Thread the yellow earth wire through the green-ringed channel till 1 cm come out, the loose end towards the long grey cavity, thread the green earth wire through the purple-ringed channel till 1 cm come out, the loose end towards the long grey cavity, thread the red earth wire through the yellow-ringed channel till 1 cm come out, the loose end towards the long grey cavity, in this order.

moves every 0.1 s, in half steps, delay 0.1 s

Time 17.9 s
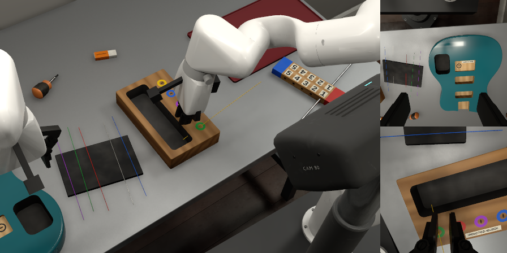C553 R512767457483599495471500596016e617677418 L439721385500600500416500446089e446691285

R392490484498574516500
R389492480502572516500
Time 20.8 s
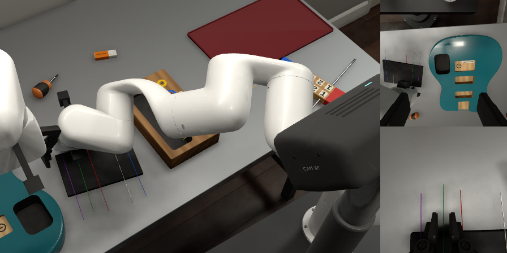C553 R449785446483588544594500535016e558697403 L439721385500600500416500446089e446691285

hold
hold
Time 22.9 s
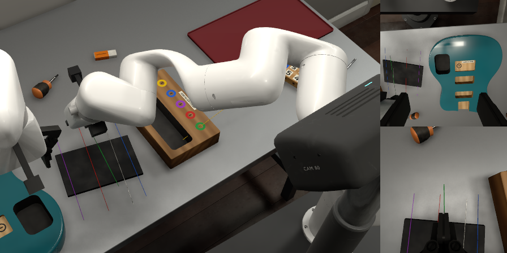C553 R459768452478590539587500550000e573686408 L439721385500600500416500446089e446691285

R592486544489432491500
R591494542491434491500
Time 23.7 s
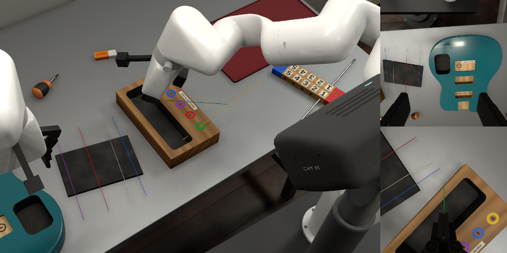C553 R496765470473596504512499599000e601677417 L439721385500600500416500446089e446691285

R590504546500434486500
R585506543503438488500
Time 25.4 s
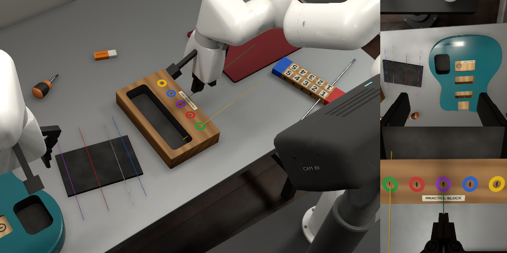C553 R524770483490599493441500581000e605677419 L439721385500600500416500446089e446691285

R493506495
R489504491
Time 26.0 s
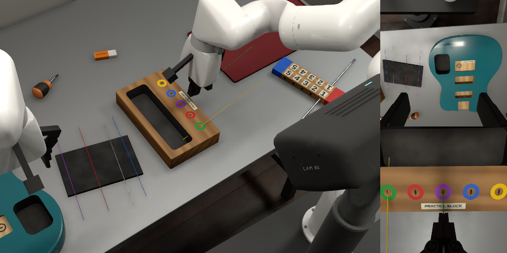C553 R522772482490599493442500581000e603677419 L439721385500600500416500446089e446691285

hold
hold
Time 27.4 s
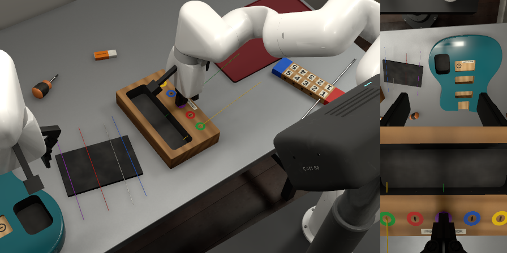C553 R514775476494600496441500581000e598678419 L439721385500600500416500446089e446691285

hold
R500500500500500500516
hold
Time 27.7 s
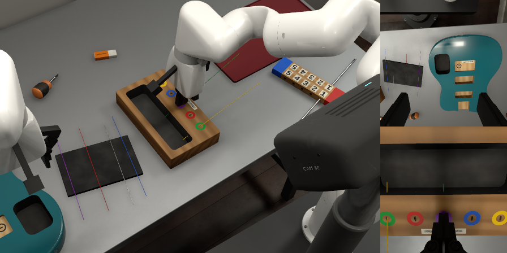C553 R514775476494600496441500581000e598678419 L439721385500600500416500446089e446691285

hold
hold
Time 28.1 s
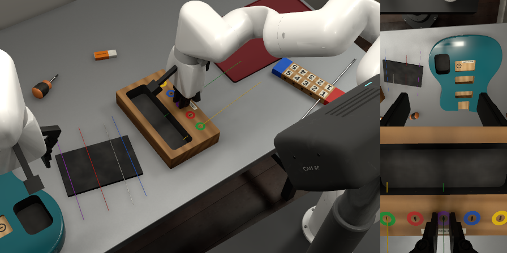C553 R514775476494600496441500581016e598678419 L439721385500600500416500446089e446691285

hold
hold
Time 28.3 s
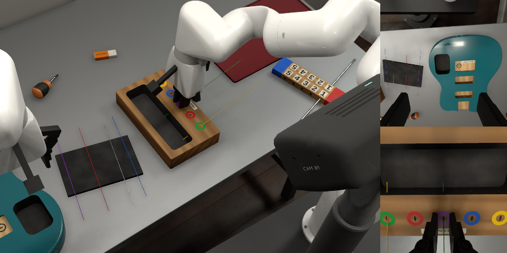C553 R514775476494600496441500581016e598678419 L439721385500600500416500446089e446691285

hold
hold
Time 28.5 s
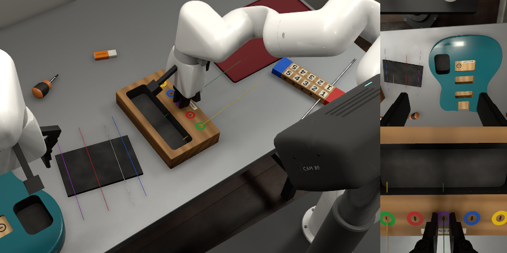C553 R514775476494600496441500581016e598678419 L439721385500600500416500446089e446691285

R491482489498492502500
R479464472496482504500
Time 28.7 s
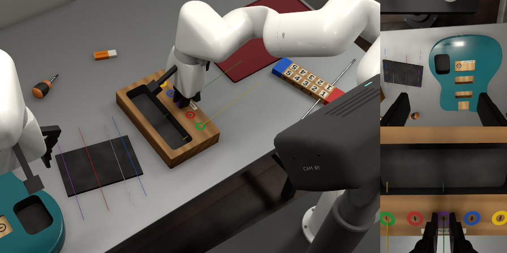C553 R514775476494600496441500581016e598678419 L439721385500600500416500446089e446691285

R453452445493464509500
R439462420489450509500
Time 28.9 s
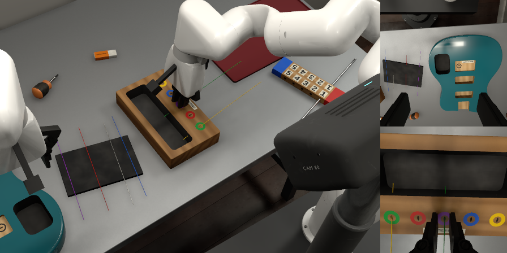C553 R512772474493600495437499578016e600678418 L439721385500600500416500446089e446691285

R425472404485440510500
R422480400483436510500
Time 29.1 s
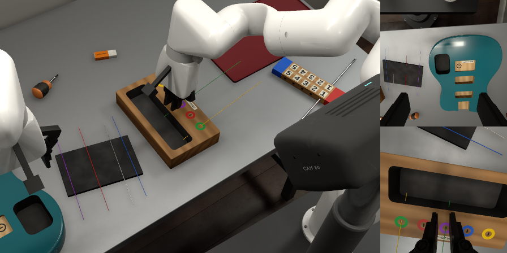C553 R506768466491599490425500566016e599678418 L439721385500600500416500446089e446691285

R422492400481436508500
R424496400481436508500e430516490
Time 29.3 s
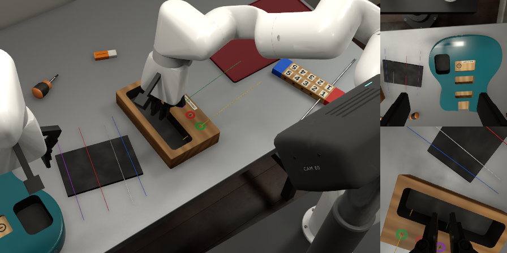C553 R499765456491598482412500548016e595678417 L439721385500600500416500446089e446691285

R424502398479436506500
R426506400478436502500
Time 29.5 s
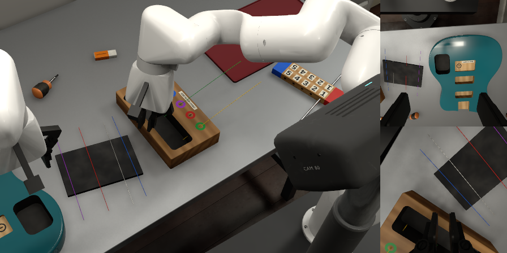C553 R491765446493596474404500528016e589680417 L439721385500600500416500446089e446691285

R425514404478436500500
R427522406480438498500
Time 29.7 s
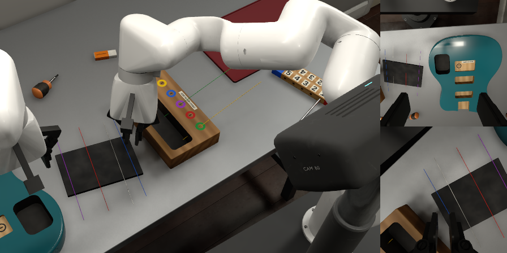C553 R484765436498594466400500505016e580682415 L439721385500600500416500446089e446691285

R438534416482448498500
R448538433486458498500
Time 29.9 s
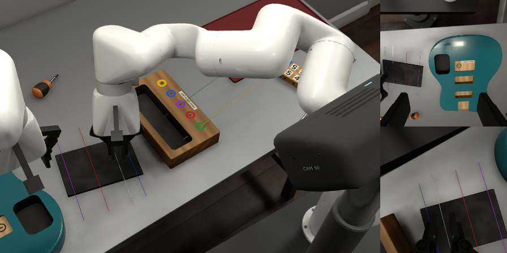C553 R476767426507592460401500483016e570688415 L439721384500600500416500446089e446691285

R469540457490472497500
R483530478496486498500
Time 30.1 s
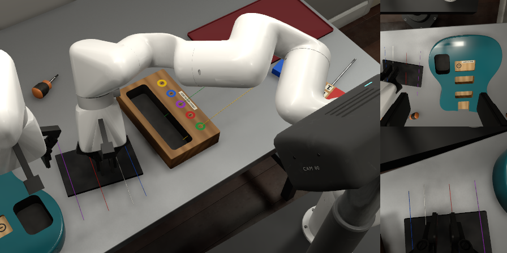C553 R471771419515589458405500468016e562694416 L439721385500600500416500446089e446691285

R496516496498496500500
hold
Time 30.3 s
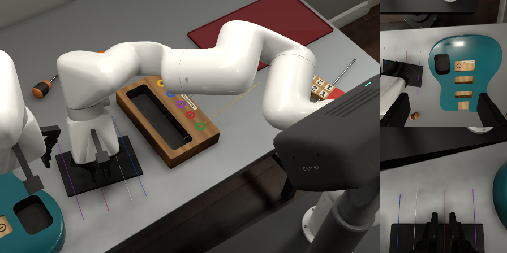C553 R469774416518588457408500462016e558697416 L439721385500600500416500446089e446691285

hold
R500500500
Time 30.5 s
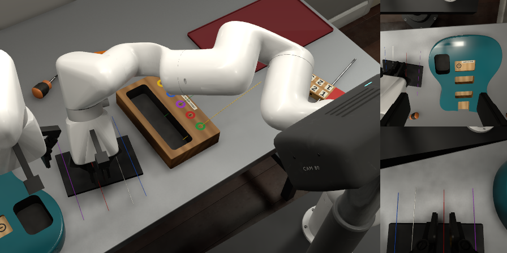C553 R469775416518588456408500461016e558697416 L439721384500600500416500446089e446691285

hold
R500510502
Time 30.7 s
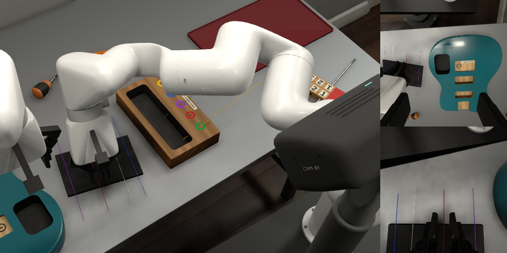C553 R469775416518588456408500462016e558697416 L439721384500600500416500446089e446691285

R498526502
R500540500
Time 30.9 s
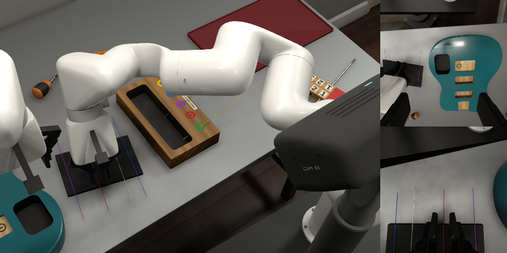C553 R469776416518588456408500462016e558697416 L439721384500600500416500446089e446691285

R500540500500502500500
R498530500
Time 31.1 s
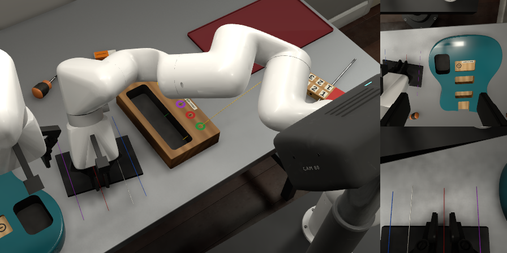C553 R469781416518588456408500462016e557698416 L439721385500600500416500446089e446691285

R500524500
R500518498
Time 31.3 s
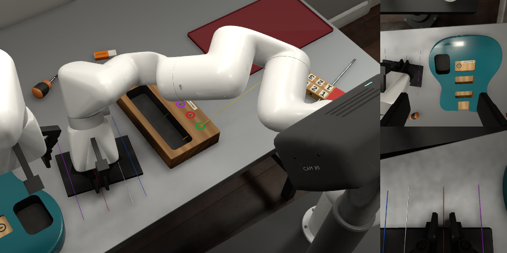C553 R468783416518588456407500462016e556698416 L439721385500600500416500446089e446691285

R500506500
R500502500
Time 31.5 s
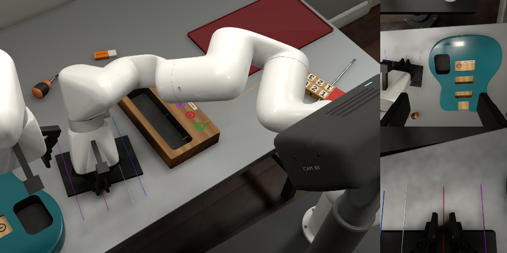C553 R468785416518588456407500462016e556699416 L439721385500600500416500446089e446691285

R500502500500500500484
R500500500
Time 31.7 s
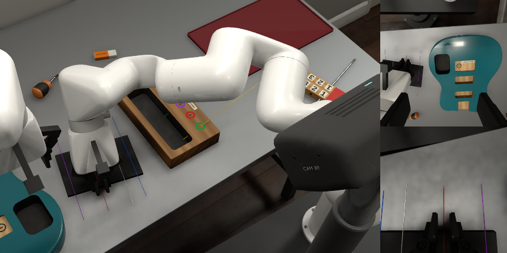C553 R469785416518588456407500462016e556699416 L439721385500600500416500446089e446691285

hold
hold
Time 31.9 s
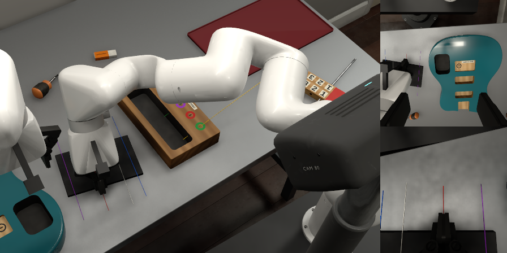C553 R468785416518588456407500462000e556699416 L439721385500600500416500446089e446691285

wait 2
R500490500e501500492
R502476502
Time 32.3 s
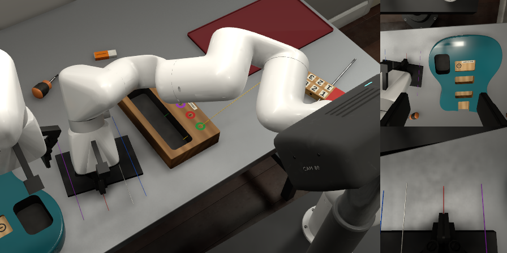C553 R469785416518588456407500462000e556699416 L439721385500600500416500446089e446691285

R505454507
R512442517
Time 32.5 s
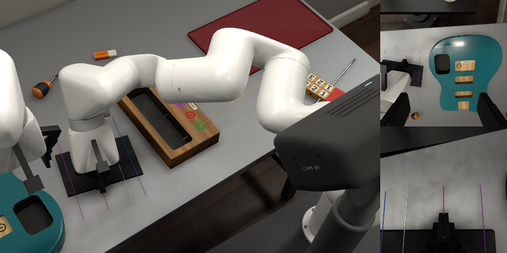C553 R469783416518588456407500462000e556699415 L439721384500600500416500446089e446691285

R514446521
R514460517
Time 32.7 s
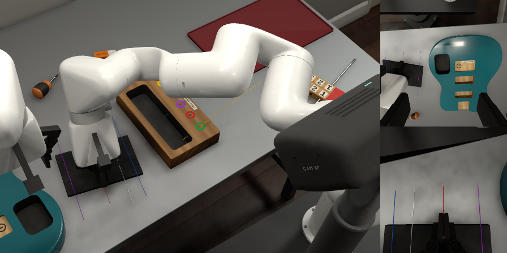C553 R470778418517588456407500462000e558697416 L439721385500600500416500446089e446691285

R509482511
hold
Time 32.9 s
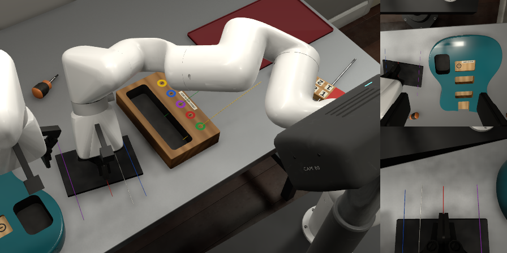C553 R471773419517588456407500462000e560695416 L439721385500600500416500446089e446691285

hold
hold
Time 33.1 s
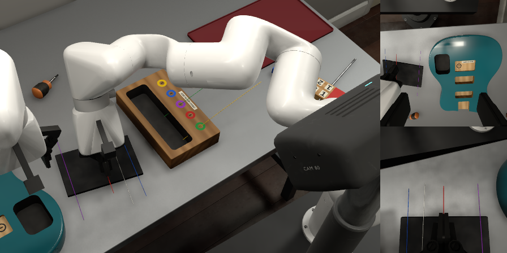C553 R471772420517588456407500463000e560695417 L439721385500600500416500446089e446691285

hold
hold
R510486519504508500500
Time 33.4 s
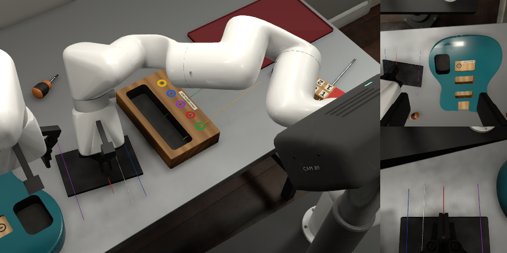C553 R471772420518588456407500462000e560695417 L439721385500600500416500446089e446691285

R521474540506518501500
R537466576510534503500
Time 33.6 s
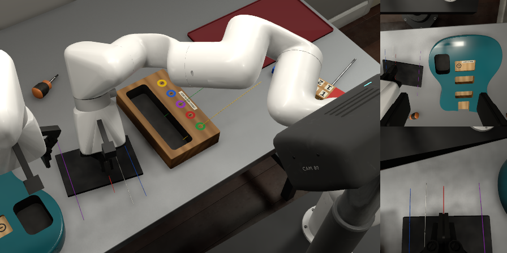C553 R473771422517589457406501465000e561695417 L439721385500600500416500446089e446691285

R549474599512546503500
R559482616514554502500
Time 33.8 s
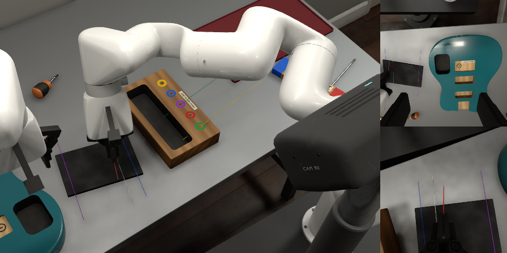C553 R477768430510590459403501478000e566691417 L439721384500600500416500446089e446691285

R560484618514556502500
R559494616514554500500
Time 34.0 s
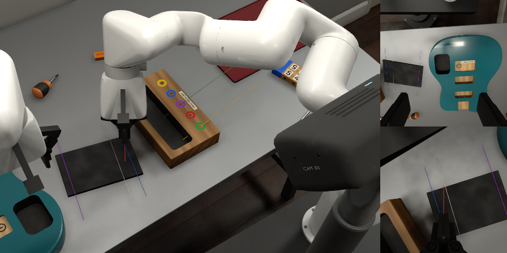C553 R482766442501593462400500497000e573686418 L439721384500600500416500446089e446691285

R559496616516554498500
R560496618516554496500
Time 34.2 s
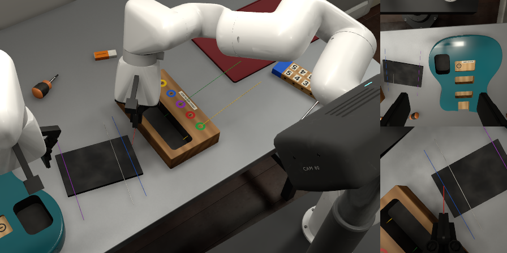C553 R488765454495594467401500516000e579683419 L439721384500600500416500446089e446691285

R559498616515556494500
R560502618515556494500
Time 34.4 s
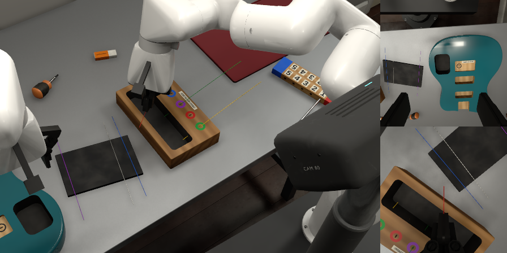C553 R494765465491596473406500534000e583682420 L439721385500600500416500446089e446691285

R559502616515554492500e511498505
R557506608513550490500
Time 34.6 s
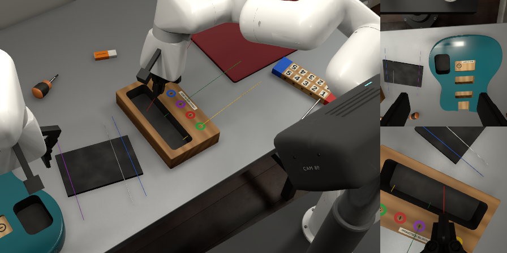C553 R500765477488597480415500552000e586681421 L439721385500600500416500446089e446691285

R549510599511546491500
R540512582509540493500
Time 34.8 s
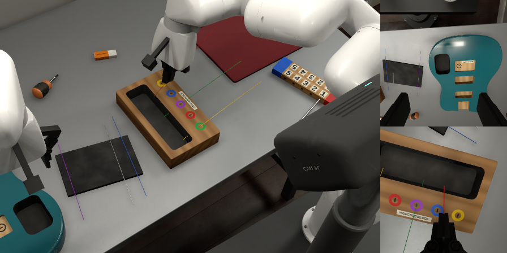C553 R506766488489598486425501566000e586681422 L439721385500600500416500446089e446691285

R530512565507532495500
R519514540504520496500
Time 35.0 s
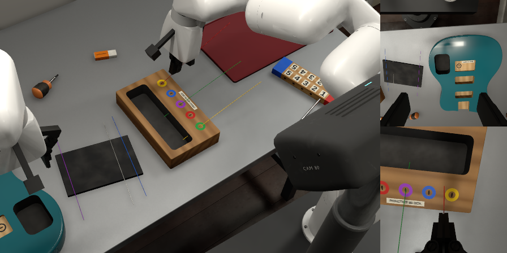C553 R510767496489599491435500576000e585681423 L439721385500600500416500446089e446691285

R509514523504512496500
R503508510
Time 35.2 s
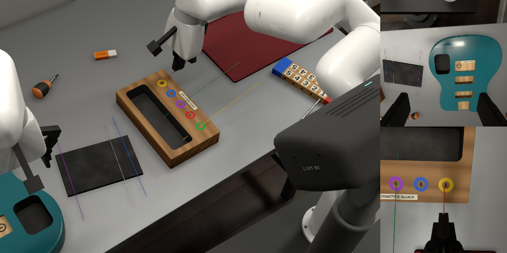C553 R512768500490599492440500580000e584682424 L439721385500600500416500446089e446691285

R500504502
hold
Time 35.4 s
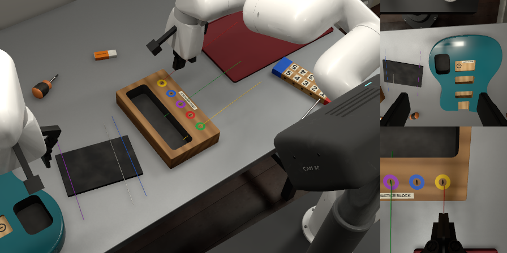C553 R512769501491599493441500581000e583682424 L439721385500600500416500446089e446691285

hold
hold
R498504496500498502500
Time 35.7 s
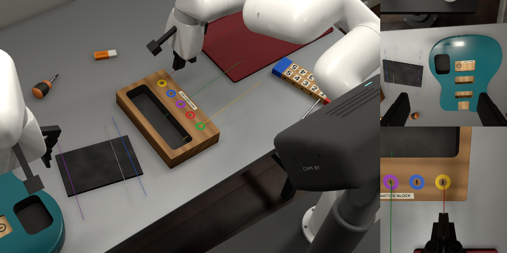C553 R512769501491599493441500581000e583682424 L439721385500600500416500446089e446691285

R495510493498496502500
R495514493
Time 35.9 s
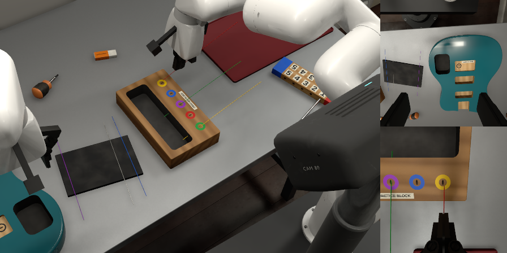C553 R512769501490599493441499580000e583682424 L439721385500600500416500446089e446691285

R498512498
R498508498
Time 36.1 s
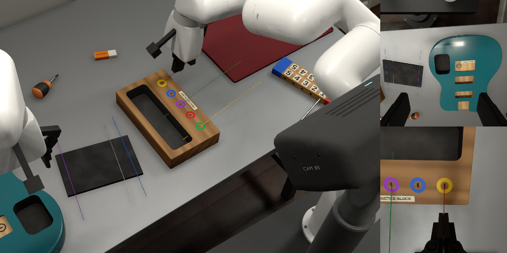C553 R511771500490599492439500579000e583683424 L439721385500600500416500446089e446691285

R494504497
R489504491
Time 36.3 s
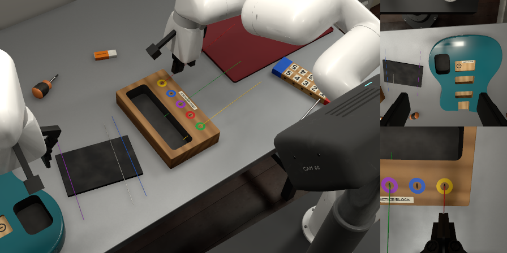C553 R511771500490599492440500580000e582683424 L439721385500600500416500446089e446691285

R487504491
hold
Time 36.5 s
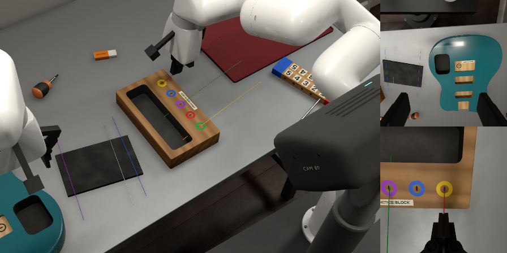C553 R510772499490599492439500580000e582683424 L439721385500600500416500446089e446691285

R496502496
hold
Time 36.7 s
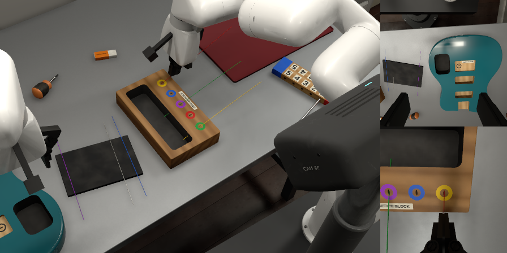C553 R509772498490599492439500580000e582683424 L439721385500600500416500446089e446691285

hold
R496502496502500498500
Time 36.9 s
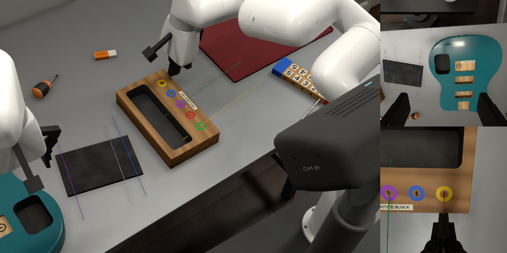C553 R509772498490599492439500580000e582683424 L439721385500600500416500446089e446691285

R491504493504500496500
R483506488503500494500
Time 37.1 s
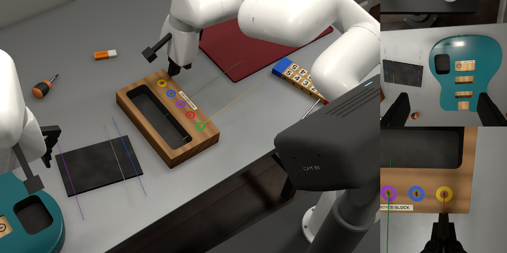C553 R508772498491599493440500580000e582683424 L439721385500600500416500446089e446691285

R480508486505500493500
R478510484505500493500
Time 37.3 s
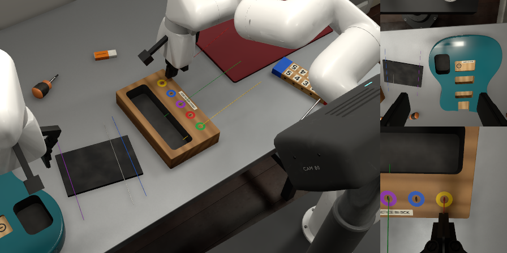C553 R507773496493600494440500580000e580683424 L439721385500600500416500446089e446691285

R478510482505500493500
R480508486505500493500
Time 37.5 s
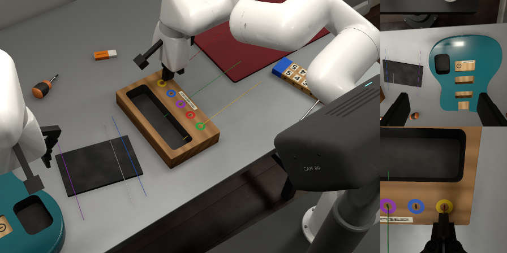C553 R504774495495600496439500580000e579684423 L439721385500600500416500446089e446691285

R483506488
R489506493504500496500
